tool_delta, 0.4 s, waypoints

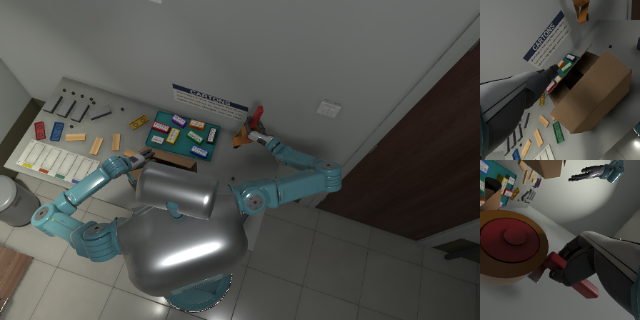R 171 1365 798, -15 11 98, -97 -18 -13, 16, tips 15 31 124, 20 62 125, 4 62 125. L -317 1444 567, -5 99 -11, -42 -12 -90, 30, tips 56 -104 74, 27 -144 96, 4 -154 102. Base. Camera 1758, 7 91 40, 100 -8 0

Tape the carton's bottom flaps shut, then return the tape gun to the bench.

R462495514480507498485t499525490i500484493m501491496 L500500500500500500501t500500501i500500500m500501500 B500500500
